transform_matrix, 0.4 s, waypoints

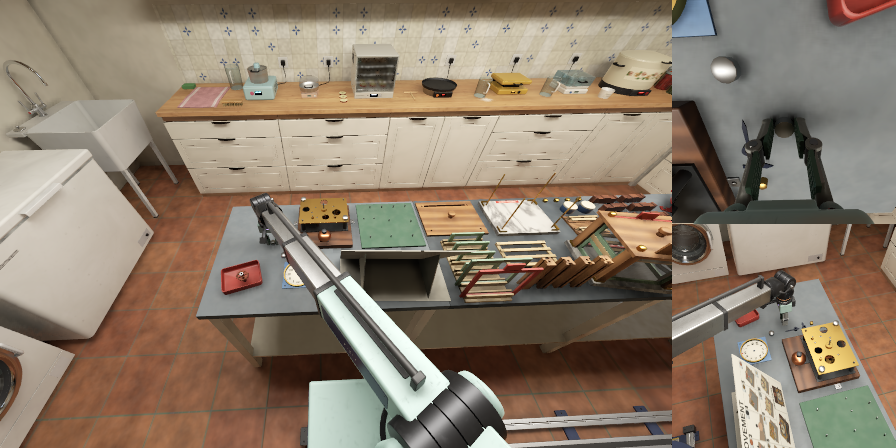R 744 419 21, 0 0 -100, 0 100 0, 27. Base. Head -2 48. Camera 34 167 900, 67 -3 -74, -4 -100 0
matrix: -1.000 -0.002 0.001 0.744 -0.002 1.000 0.003 0.419 -0.001 0.003 -1.000 0.021; gripper: 0.027
base: 0.000 0.000 0.000
head: -0.043 0.831

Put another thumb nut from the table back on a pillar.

matrix: -1.000 -0.006 0.001 0.744 -0.006 1.000 0.003 0.419 -0.001 0.003 -1.000 0.026; gripper: 0.000
